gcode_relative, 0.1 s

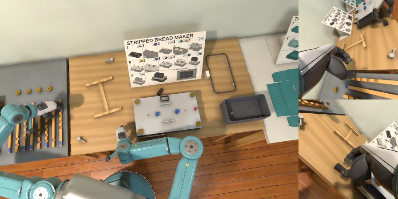R 398 60 50, 0 0 -100, 88 48 0, 30, tips 15 24 124, 24 69 126, 6 70 125. L 419 402 143, 0 0 -100, -83 56 0, 35, tips 15 -22 124, 24 -72 125, 6 -72 125. Base. Camera 268 -124 1195, 31 8 -95, 26 -97 0

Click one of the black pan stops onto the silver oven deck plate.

T1 G91 G1 X-0.6 Y-1.1 Z-9.5 A-0.5 B-0.1 C-0.1 S30.2
T2 G91 G1 X0.0 Y0.0 Z0.0 A0.0 B0.0 C0.0 S34.8
